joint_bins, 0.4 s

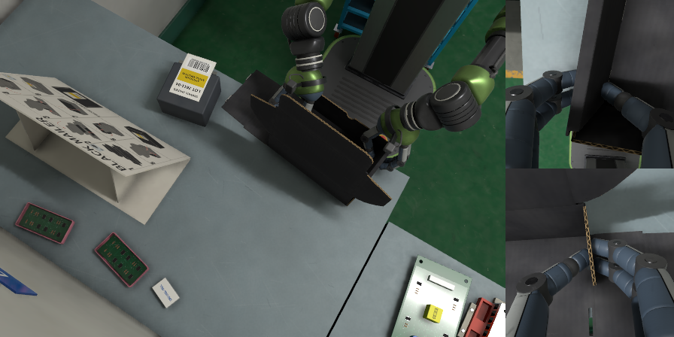R joints -8 -10 95 44 -45 67, 549 -127 854, 68 -8 -73, -11 -99 1, 0, tips 0 -5 144, 12 8 145, -12 8 146. L joints -8 -5 96 37 -73 83, 499 113 837, 34 4 -94, -4 -100 -6, 18, tips 0 19 143, 12 -16 144, -12 -17 145. Torso joints 715. Base. Camera 964 35 1812, -28 -16 -95, -52 85 1

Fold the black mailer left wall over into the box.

128 128 128 128 128 128 0 128 128 128 128 128 128 128 127 127 148 132 118 162 110 102 5 128 124 126 128 128 128 128 128 128 128 128 128 128
